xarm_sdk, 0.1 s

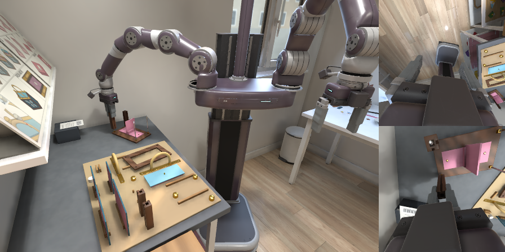R -103 -678 127, 0 0 -100, 54 84 0, 21. L 425 163 325, 0 0 -100, 0 -100 0, 94. Base. Camera 923 -259 578, -89 2 -45, 1 100 1
right.set_servo_cartesian([-102.9, -678.2, 127.4, -180.0, 0.2, 147.4])
right.set_gripper_position(190)
left.set_servo_cartesian([425.4, 163.4, 325.1, -180.0, 0.1, 0.0])
left.set_gripper_position(850)
base.move(0.0, 0.0, 0.0)

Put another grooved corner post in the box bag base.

right.set_servo_cartesian([-102.4, -678.4, 116.2, -179.7, 0.3, 147.4])
right.set_gripper_position(2)
left.set_servo_cartesian([425.3, 163.2, 325.1, -180.0, 0.1, 0.0])
base.move(0.0, 0.1, 0.0)
